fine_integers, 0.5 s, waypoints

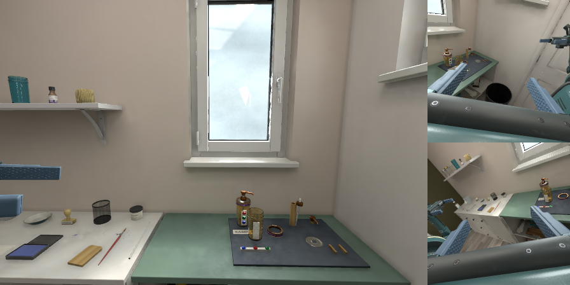R 331 -209 473, 57 80 -18, 76 -60 -26, 110. L 275 313 459, 64 -76 -14, -77 -64 0, 110. Base. Head 16 8. Camera 117 25 546, 95 27 -13, 27 -96 0
33095,-20891,47301,-18567,-6601,-13531,11000,27477,31295,45858,18373,-8593,15980,11000,0,0,0,2754,1341

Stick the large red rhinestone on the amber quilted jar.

33169,-20854,47312,-18575,-6604,-13519,11000,27564,31345,45832,18368,-8588,15965,11000,12531,6488,299,2754,1343
